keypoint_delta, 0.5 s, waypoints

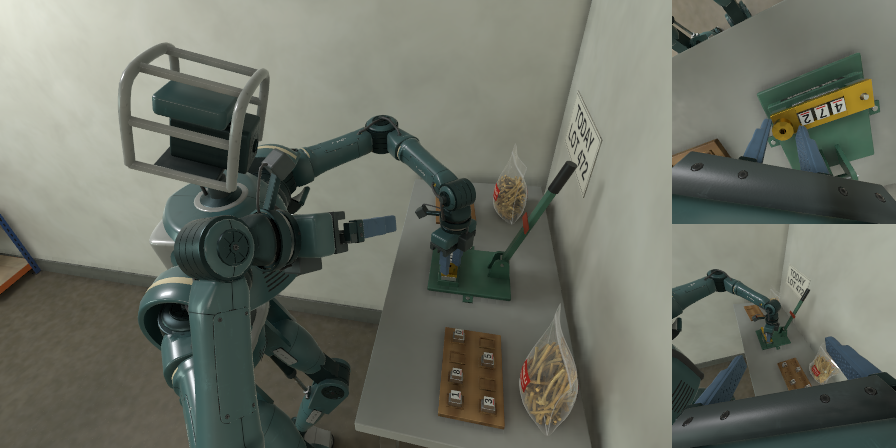R -12 338 444, 63 42 65, 77 -36 -52, 110. L 216 719 753, 0 100 0, 77 0 63, 35. Base. Camera 1671, -6 60 80, 100 10 0

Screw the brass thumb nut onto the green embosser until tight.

R500500500 L499501500469500519530500482 B500500500
